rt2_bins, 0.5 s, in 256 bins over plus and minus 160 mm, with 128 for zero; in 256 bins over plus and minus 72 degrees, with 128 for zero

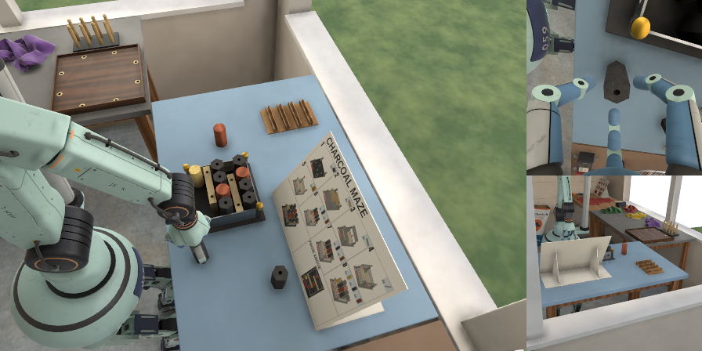R 237 -23 99, -1 0 -100, 97 -26 0, 56, tips 0 -36 147, 31 18 147, -31 18 146. Base. Camera 321 -381 932, 14 53 -84, 97 -24 1

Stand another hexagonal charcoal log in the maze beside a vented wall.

0 127 128 109 128 128 128 155 128 128 128 128 128 128 128 128 128 128 128 128
